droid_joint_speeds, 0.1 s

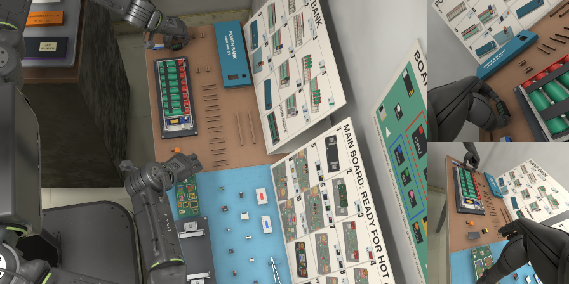R joints 82 29 -102 124 41 -63 68, 412 27 936, 0 0 -100, 76 65 0, 81, tips 13 -10 103, 18 89 104, 3 90 105, -10 90 102, -24 88 86. L joints 78 85 -108 104 47 -33 54, 464 452 866, -1 0 -100, -99 -15 1, 14, tips 13 -20 104, 13 -57 105, 5 -37 56, -8 -33 51, -17 -33 46. Torso joints 749. Base. Camera 417 -417 2140, 7 39 -92, 99 -16 1

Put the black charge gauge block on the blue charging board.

[0.00, 0.00, 0.00, 0.00, 0.00, 0.00, 0.00, 0.00, 0.000, 0.000, 0.000, 0.000, 0.000, 0.000, 0.000, 0.000, 0.000, 0.000, 0.000, 0.000, 0.000, 0.000, 0.000, 0.09, 0.09, 0.07, 0.11, 0.16, -0.14, -0.17, 1.00, 0.000, 0.000, 0.000, 0.000, 0.000, 0.000, 0.000, 0.000, 0.000, 0.000, 0.000, 0.000, 0.000, 0.000, 0.000, 0.000, 0.000, 0.000, 0.00]
